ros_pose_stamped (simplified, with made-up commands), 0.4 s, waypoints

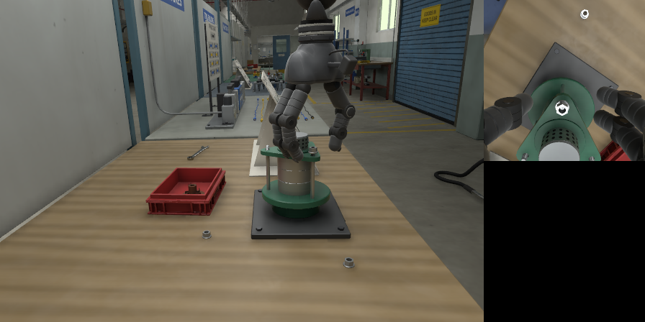R 232 -756 164, 1 0 -100, 75 -66 0, 74, tips 0 -49 177, 15 47 178, -15 47 178. Base. Camera 857 -640 329, -88 -37 -29, -37 93 -4
pose: {position: {x: 0.2315, y: -0.7565, z: 0.1638}, orientation: {x: 0.912, y: 0.411, z: 0.003, w: 0.001}}
gripper: {position: 0.0736}
thumb: {thumb_x: 0.0000, thumb_y: -0.0489, thumb_z: 0.1768}
index: {index_x: 0.0152, index_y: 0.0473, index_z: 0.1781}
middle: {middle_x: -0.0152, middle_y: 0.0472, middle_z: 0.1780}
base: {forward: 0.0000, left: 0.0000, turn_left: 0.000}

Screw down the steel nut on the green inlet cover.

pose: {position: {x: 0.2496, y: -0.7993, z: 0.1660}, orientation: {x: 0.912, y: 0.411, z: 0.003, w: 0.001}}
gripper: {position: 0.0738}
thumb: {thumb_x: 0.0000, thumb_y: -0.0483, thumb_z: 0.1765}
index: {index_x: 0.0152, index_y: 0.0476, index_z: 0.1781}
middle: {middle_x: -0.0152, middle_y: 0.0478, middle_z: 0.1780}
